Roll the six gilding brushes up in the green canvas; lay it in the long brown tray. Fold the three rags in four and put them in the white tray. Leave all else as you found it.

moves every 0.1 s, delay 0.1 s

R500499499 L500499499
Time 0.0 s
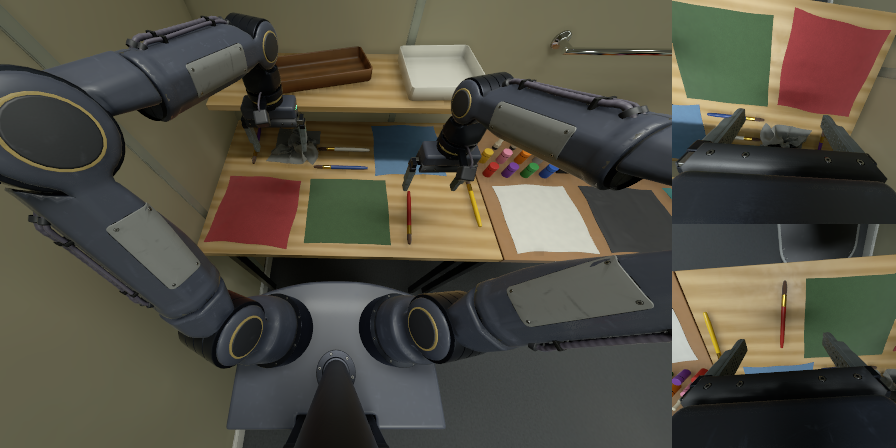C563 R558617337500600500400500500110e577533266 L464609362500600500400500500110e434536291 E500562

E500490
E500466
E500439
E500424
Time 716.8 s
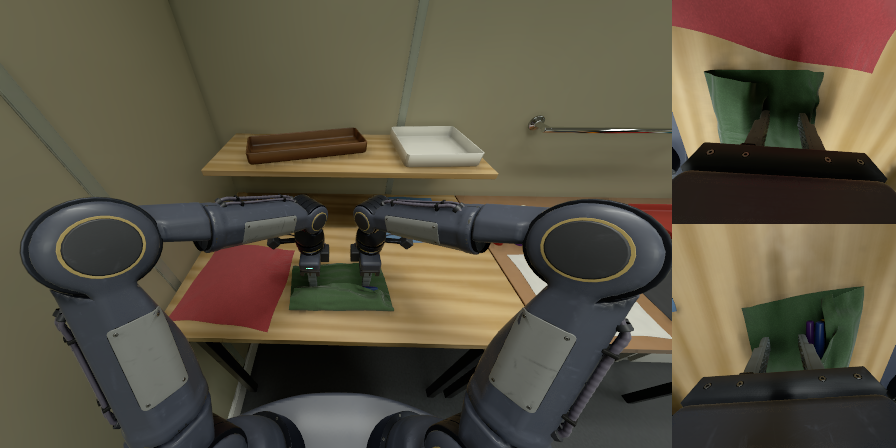C543 R520638343500600500499500400040e565546288 L484638343500600500501500600040e436546290 E500542

R499499502 L500500502
L500499501
L500499500
hold
hold
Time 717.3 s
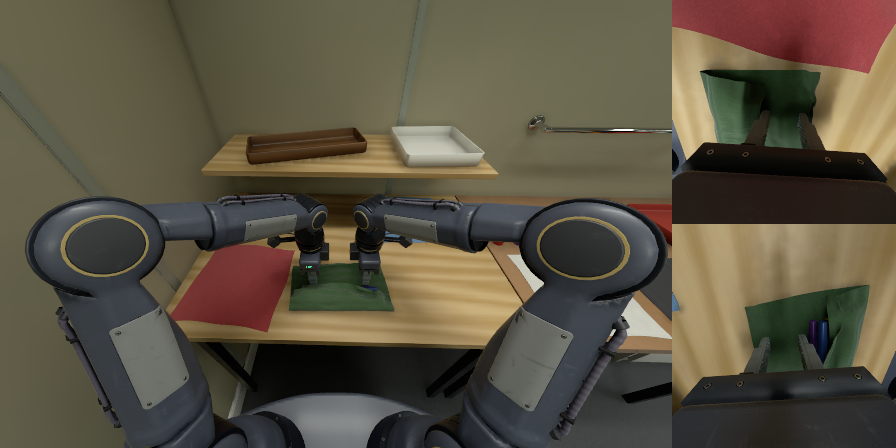C543 R520638343500600500499500400040e565546288 L484638343500600500501500600040e436546291 E500542

R500497500 L499498500
R500495500 L498497501
R500492500 L497496503
R499490499 L496495505
R498489499 L496496506
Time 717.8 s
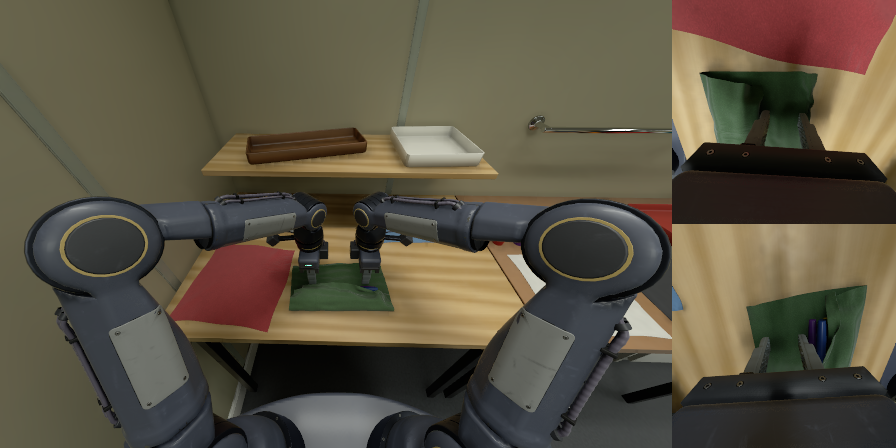C543 R520636344500600500499500400040e565545287 L483637345500600500501500600040e436546291 E500542

R497489499 L497497506
R495489498 L498498507
R493490495 L499498508
R489491490 L499498508
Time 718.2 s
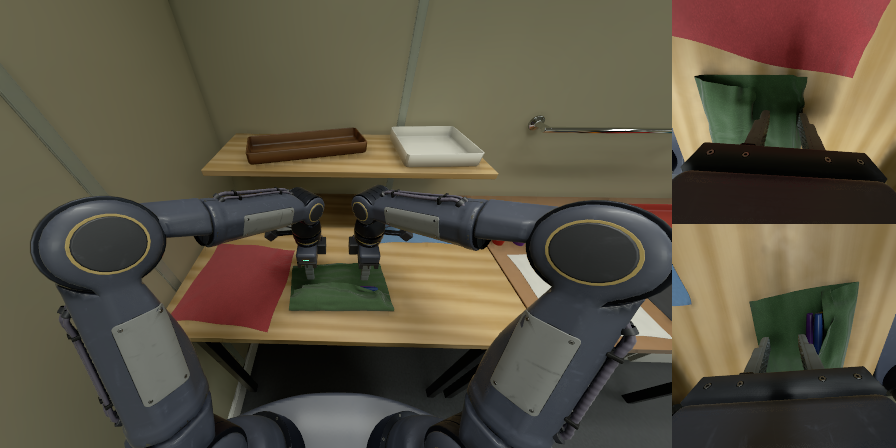C543 R518631343500600500499500400040e565545286 L482636348500600500501500600040e436547292 E500542

R486492485 L499498507
R485494483 L499499506
R487497485 L499500505
R488500486 L500499504
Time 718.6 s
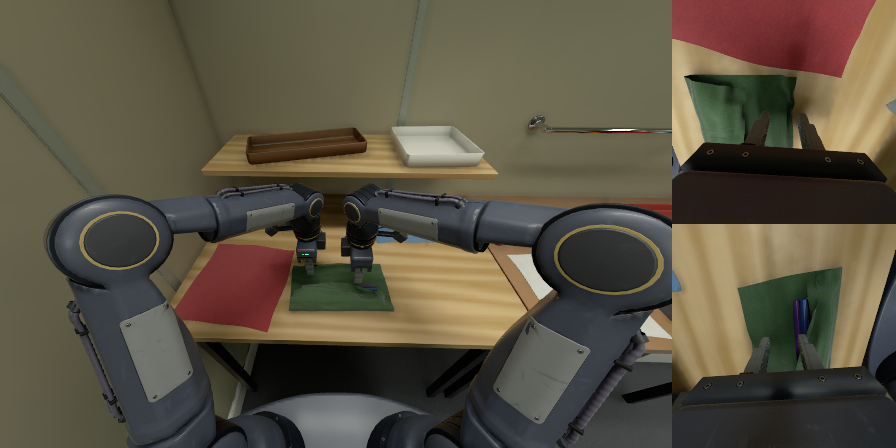C543 R513629338500600501499501400040e564544284 L482635351500600500501500600040e436548294 E500542

R489501487 L500499502
R492502490
R494502493
R496504496
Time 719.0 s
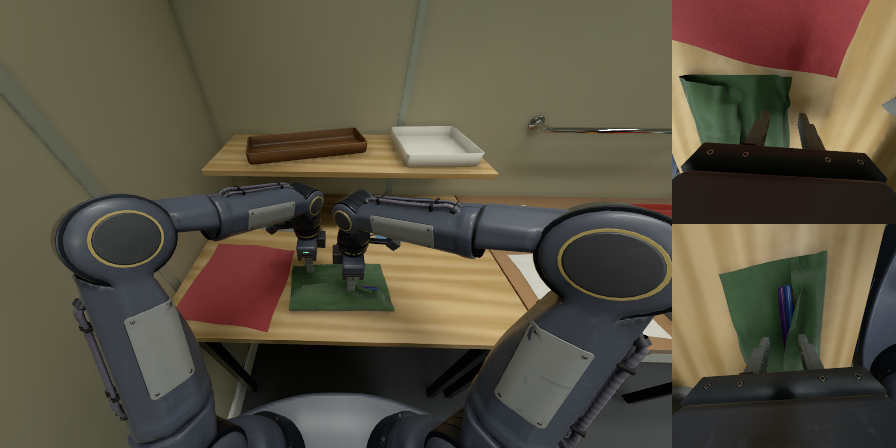C543 R508629333500600500499500400040e562543283 L482635352500600500501500600040e437548295 E500542

R498505498
R499505499
R500504500
R501503502
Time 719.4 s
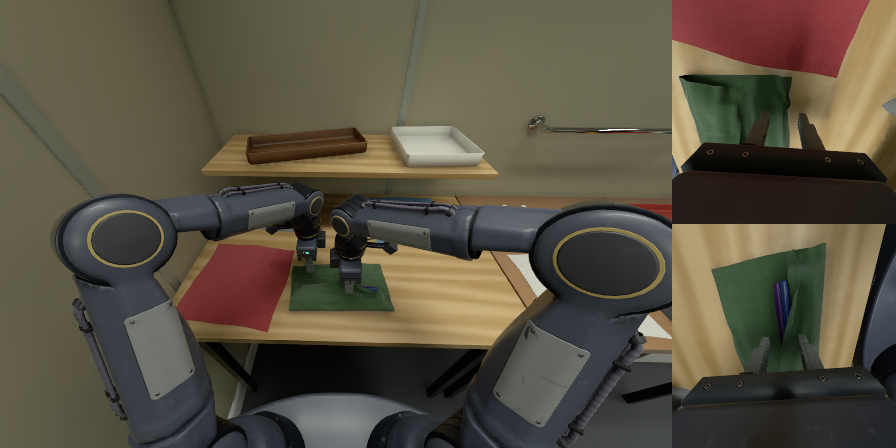C543 R507631332500600500499500400040e562543284 L482635352500600500501500600040e437548294 E500542

R502501504
R502500506
R503500506
R504500505
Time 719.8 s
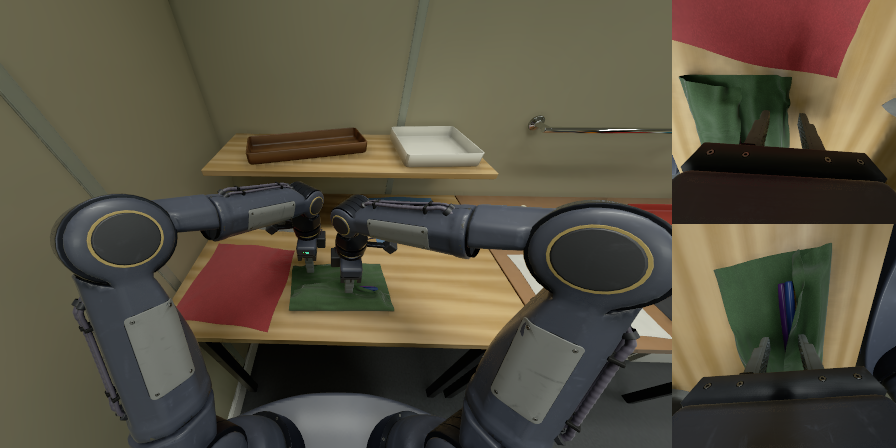C543 R508632335500600500499500400040e561544285 L482635352500600500501500600040e437548294 E500542

R505499503
R506499502
R507499501
R507500501
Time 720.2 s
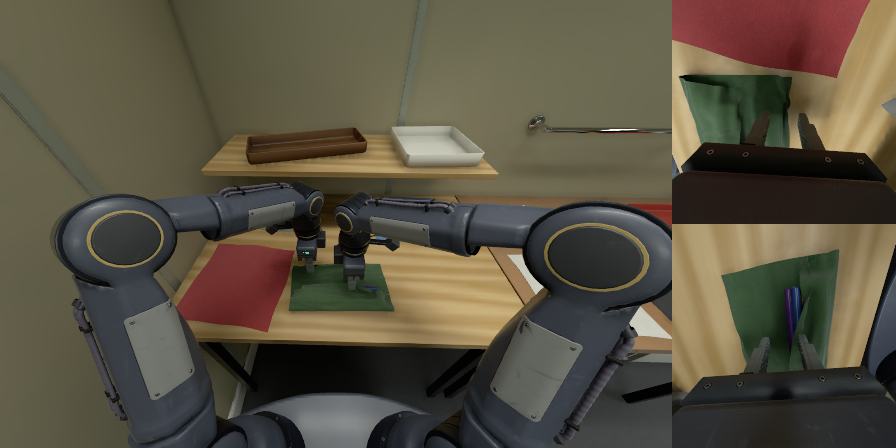C543 R510632336500600500499500400040e562544285 L482635352500600500501500600040e437548294 E500542

R506500500
R507500500
R507499500
R507499500
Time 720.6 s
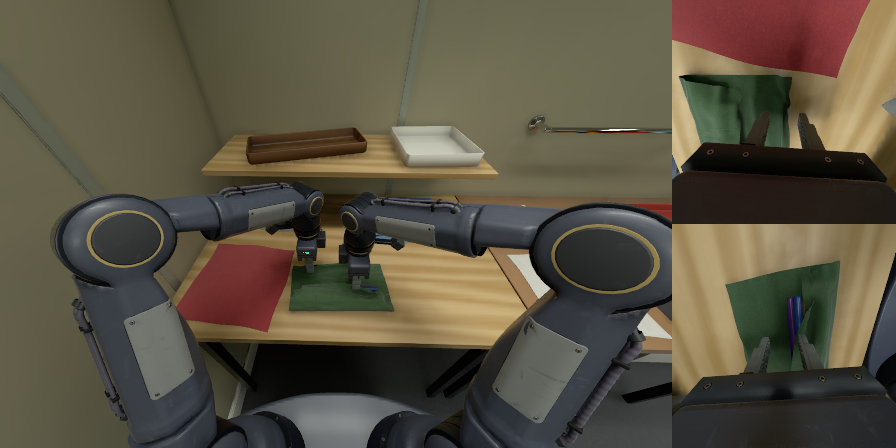C543 R513632337500600500499500400040e564544284 L482635352500600500501500600040e437548294 E500542

R507499499
R507500499
R506500499
R507499499
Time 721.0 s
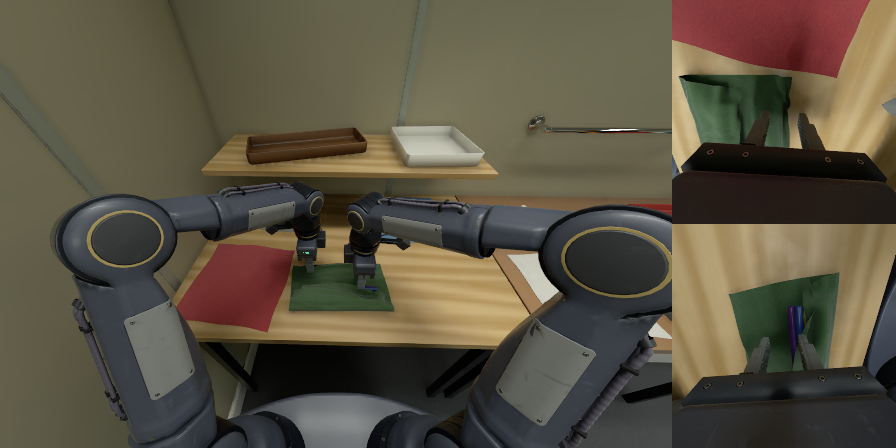C543 R516632337500600500499500400040e565543283 L482635352500600500501500600040e437548294 E500542

R507499500
R506499500
R506500500
R506500499
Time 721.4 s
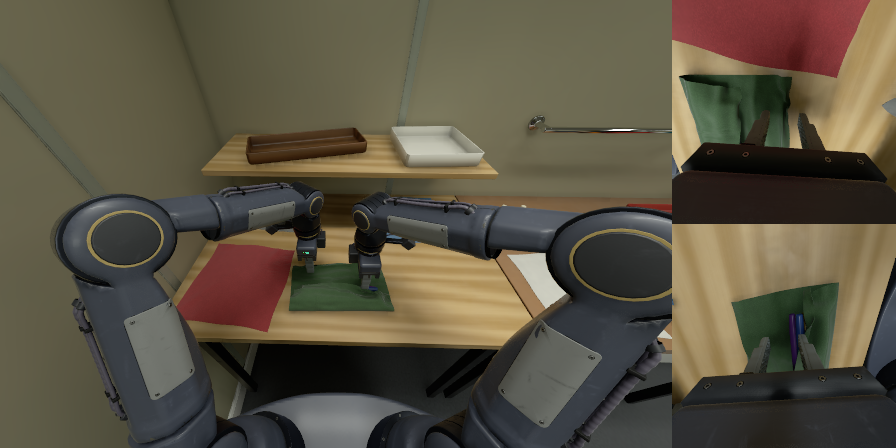C543 R519632337500600500499500400040e567543282 L482635352500600500501500600040e437548294 E500542

R506499499
R506499499
R506500499
R506500500
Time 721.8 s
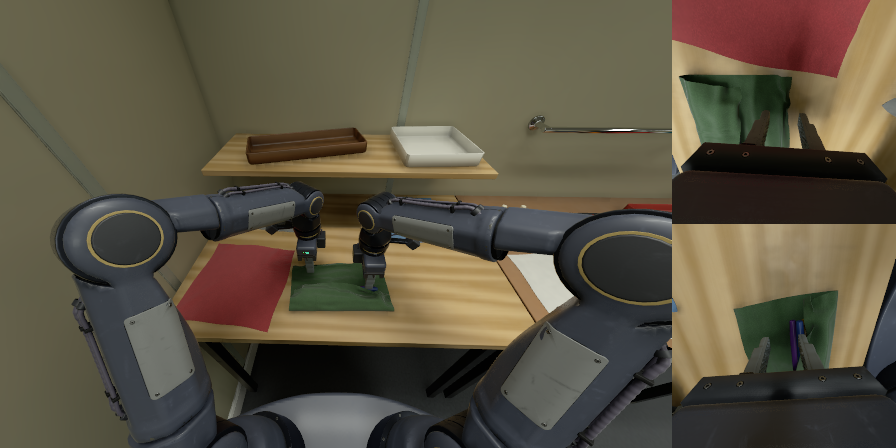C543 R521632337500600500499500400040e568543281 L482635352500600500501500600040e437548294 E500542

R506500500
R506499499
R505499499
R504500500
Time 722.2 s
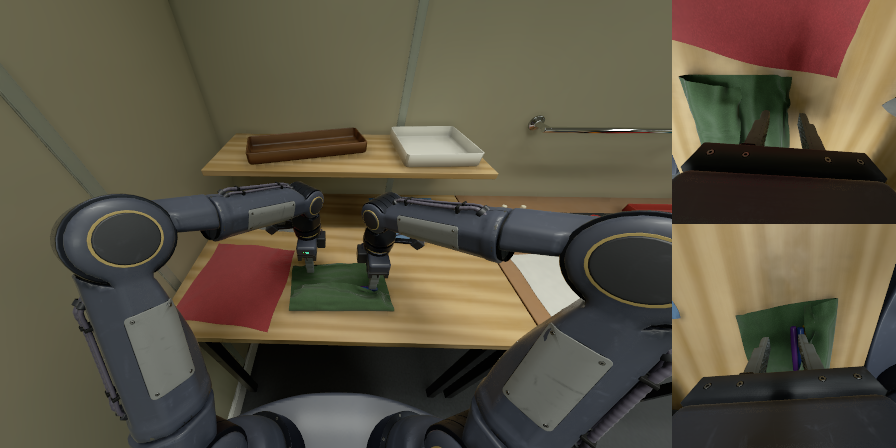C543 R524632337500600500499500400040e569543280 L482635352500600500501500600040e437548294 E500542

R504500501
R504500501
R504500502
R503500503
